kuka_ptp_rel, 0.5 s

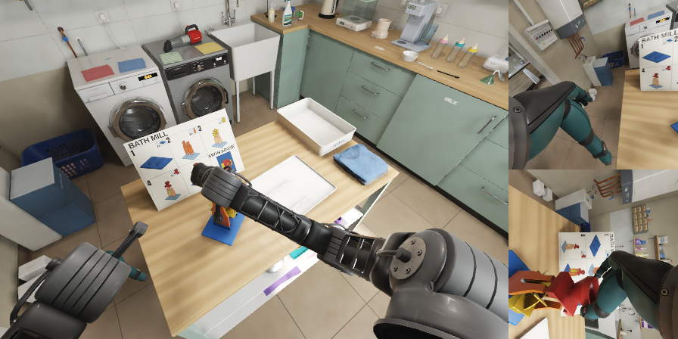R joints 11 23 -7 119 -9 -85 -16, 544 -376 262, 12 -65 -75, 98 19 0, 36, tips 15 10 124, 15 78 125, 6 44 65, -10 42 58. L joints 80 19 -82 104 45 -92 96, 527 -45 327, 1 -15 -99, -98 -20 2, 96, tips 15 12 123, 21 -106 124, 4 -106 125, -13 -107 122. Torso joints 580. Base. Camera 201 -66 821, 34 -56 -76, -85 -53 0

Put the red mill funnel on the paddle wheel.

R: PTP_REL {A1 -1.56, A2 0.14, A3 -0.13, A4 -0.32, A5 -0.89, A6 2.43, A7 0.87}
R: GRIP(20.9)
R: SET_thumb({thumb_x 0.0, thumb_y -2.1, thumb_z 0.0})
R: SET_index({index_x -0.4, index_y 3.1, index_z 0.7})
R: SET_middle({middle_x 0.0, middle_y -1.0, middle_z 3.1})
R: SET_ring({ring_x 0.0, ring_y -1.1, ring_z 3.1})
L: PTP_REL {A1 0.02, A2 -0.02, A3 0.01, A4 -0.07, A5 0.00, A6 0.03, A7 -0.03}
